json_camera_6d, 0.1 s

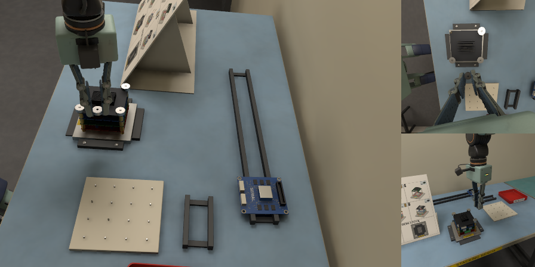R -206 -57 770, -9 68 73, 97 -12 23, 17. Base. Camera 675, 9 -68 -73
{"arm": {"position": [-0.206, -0.057, 0.770], "rotation": [-0.242, -0.727, 0.643, 0.966, -0.117, 0.231], "gripper": 0.017}, "base": [0.000, 0.000, 0.000]}

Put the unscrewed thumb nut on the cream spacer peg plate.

{"arm": {"position": [-0.195, -0.035, 0.751], "rotation": [0.155, -0.715, 0.682, 0.984, 0.176, -0.039], "gripper": 0.010}, "base": [0.000, 0.000, 0.000]}
